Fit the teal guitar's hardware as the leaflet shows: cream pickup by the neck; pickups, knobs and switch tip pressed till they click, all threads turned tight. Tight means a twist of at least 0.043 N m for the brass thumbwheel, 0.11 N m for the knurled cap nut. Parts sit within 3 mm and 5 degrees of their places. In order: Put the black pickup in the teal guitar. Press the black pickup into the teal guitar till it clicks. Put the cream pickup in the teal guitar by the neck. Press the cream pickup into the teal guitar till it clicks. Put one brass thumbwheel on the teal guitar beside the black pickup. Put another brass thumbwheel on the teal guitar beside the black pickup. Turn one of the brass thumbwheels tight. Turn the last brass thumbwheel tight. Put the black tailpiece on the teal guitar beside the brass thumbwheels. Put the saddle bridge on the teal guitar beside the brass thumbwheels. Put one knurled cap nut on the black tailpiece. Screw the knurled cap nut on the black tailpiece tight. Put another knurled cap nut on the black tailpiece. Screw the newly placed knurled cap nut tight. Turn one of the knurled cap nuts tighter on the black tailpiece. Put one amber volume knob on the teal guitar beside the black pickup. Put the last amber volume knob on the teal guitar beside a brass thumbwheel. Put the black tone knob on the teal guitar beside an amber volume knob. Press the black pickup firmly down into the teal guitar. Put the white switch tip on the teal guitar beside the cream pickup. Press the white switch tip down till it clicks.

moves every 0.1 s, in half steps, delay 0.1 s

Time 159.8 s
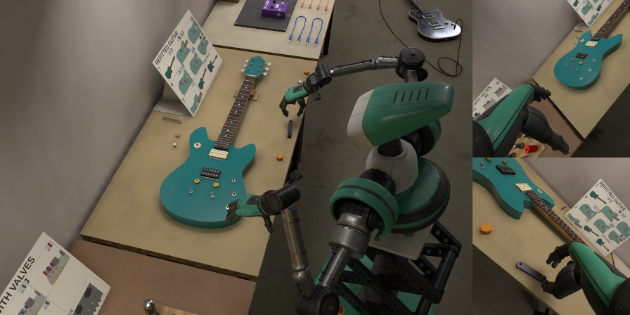C547 R550831611500600500401500513033t515523624i524571625m506571625r490540566l478539560e657775619 L505786449501600500584500446096t515512623i521394624m504394625r487393622l472396602e548806394

R500524500
R500512500
hold
hold
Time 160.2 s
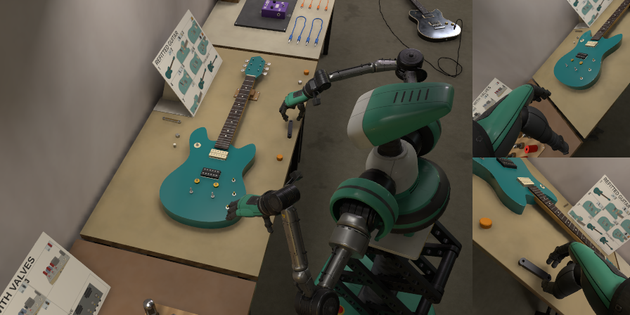C547 R550835611500600500401500513033t515523624i524571625m506571625r490540566l478539560e657777619 L505786449501600500584500446096t515512623i521394624m504394625r487393622l472396602e548806394

hold
R496506498
R492514495 L500500500
R490528495500502500500
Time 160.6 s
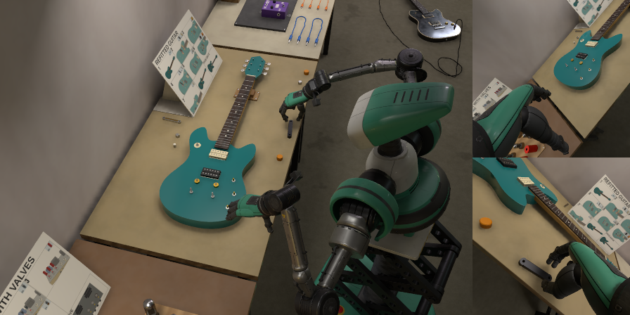C547 R549837611500600500401500513033t515523624i524571625m506571625r490540566l478539560e656777620 L505786449501600500584500446096t515512623i521394624m504394625r487393622l472396602e548806394

R490534495
R494538495e488498503
R498534498
R502526500
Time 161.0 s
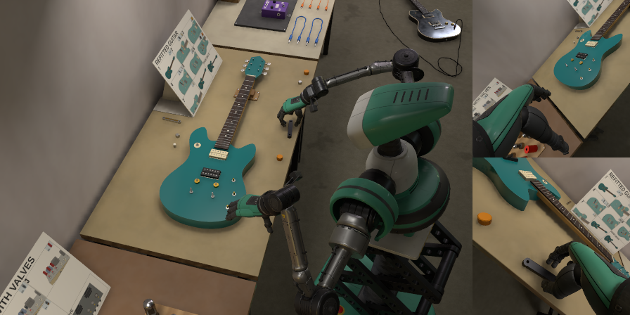C547 R548844610500600500401500514033t515523624i524571625m506571625r490540566l478539560e653777620 L505786449501600500584499446096t515512623i521394624m504394625r487393622l472396602e548806394

R502518500
R500508500
R500506500
hold
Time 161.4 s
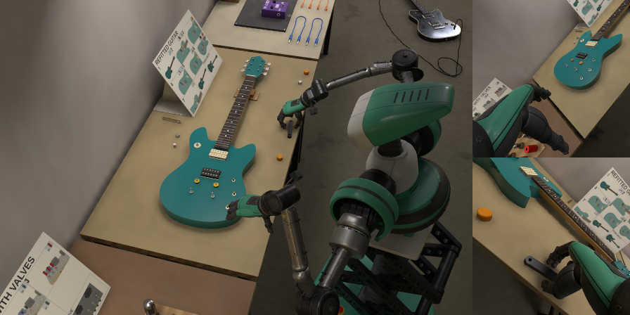C547 R548845610500600500401500514033t514523624i524570625m506571625r490540566l478539560e653777620 L505786449501600500584500446096t515512623i521394624m504394625r487393622l472396602e548806394

Rt501501500
hold
hold
R502502500500502500500
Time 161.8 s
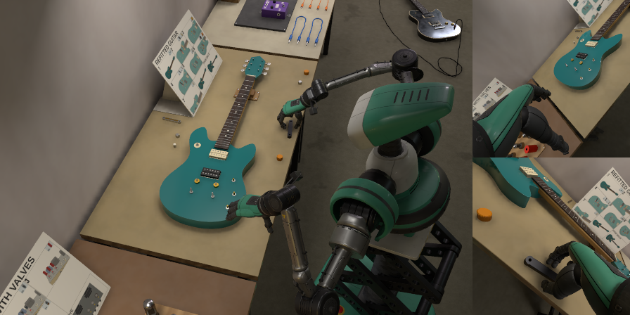C547 R548845610500600500401500514033t514523624i524570625m506570625r490540566l478539560e653777620 L505786449501600500584500446096t515512623i521394624m504394625r487393622l472396602e548806394

R502498502t501504500i500498500m500497500
Rt501505500i500496500m500495500
Rt500505500i500496500m500495500
Rt500504500i500496500m500495500
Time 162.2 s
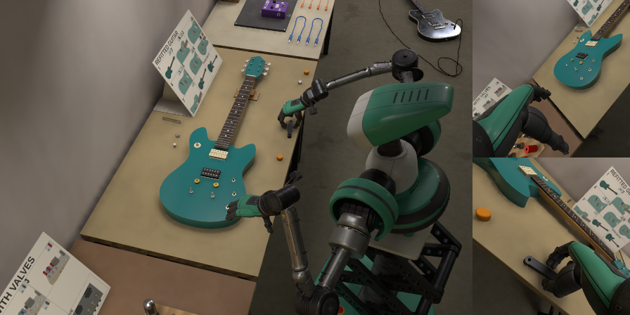C547 R548845611500600500401500515025t515527624i524567625m506566625r490540566l478539560e653777620 L505786449501600500584499446096t515512623i521394624m504394625r487393622l472396602e548806394

Rt500504500i500496500m500495500
Rt500504500i500496500m500495500
R500498500t500504500i500496500m500495500
Rt500499500i500496500m500499500
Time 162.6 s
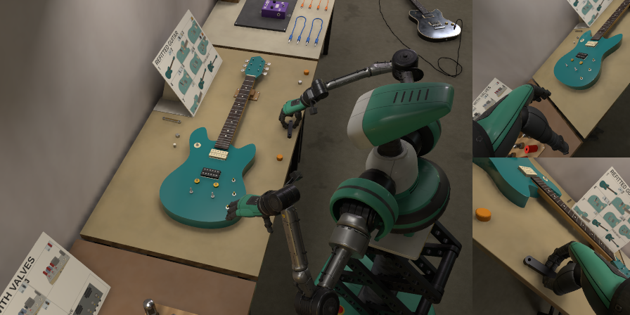C547 R548845611500600500401500515017t515530625i524563625m506562626r490540566l478539560e653777620 L505786449501600500584500446096t515512623i521394624m504394625r487393622l472396602e548806394

Ri500495500
Rt500502499i500499500m500498499
Rt500509498i500499499m500495498r500500499
Rt501515496i499497498m500493497r500500497l501500497
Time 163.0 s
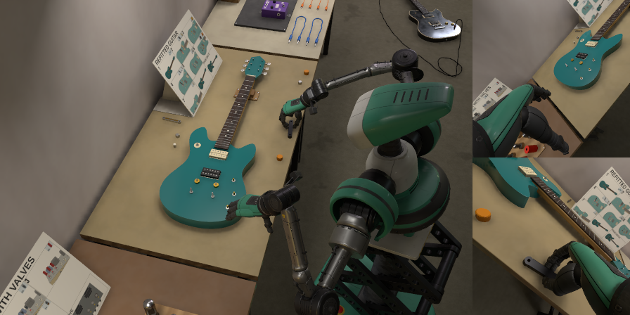C547 R548845611500600500401500515016t515530624i524560625m506560626r490540566l478539560e653777620 L505786449501600500584499446096t515512623i521394624m504394625r487393622l472396602e548806394

Rt501517495i499494498m499492497
Rr500500497
Rt501514496r500500497l501500498
Rl501500498
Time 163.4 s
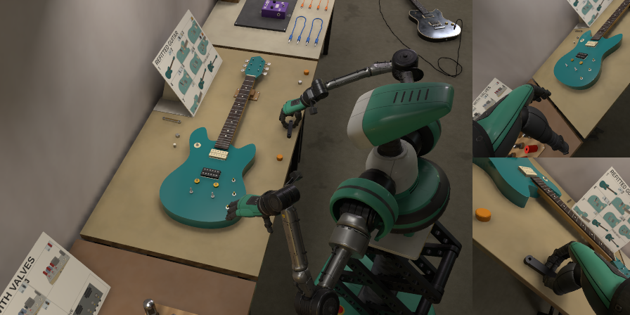C547 R548845611500600500401500515014t515532624i524560625m506560626r490540562l479539556e653777620 L505786449501600500584499446096t515512623i521394624m504394625r487393622l472396602e548806394

Rr500500497l500500498
hold
R500488500r500501497l500500498
R500468500
